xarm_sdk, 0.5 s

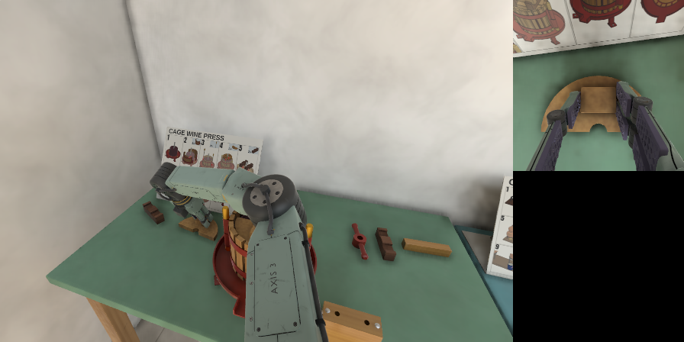R 803 406 43, 42 -7 -90, -17 -99 0, 43. Base. Camera 242 27 616, 82 26 -51, 30 -95 0
arm.set_servo_cartesian([802.7, 406.0, 43.4, -179.9, -25.4, -9.8])
arm.set_gripper_position(308)
base.move(0.0, 0.0, 0.0)

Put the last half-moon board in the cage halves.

arm.set_servo_cartesian([802.7, 406.3, 75.9, -179.8, -25.4, -9.8])
arm.set_gripper_position(240)
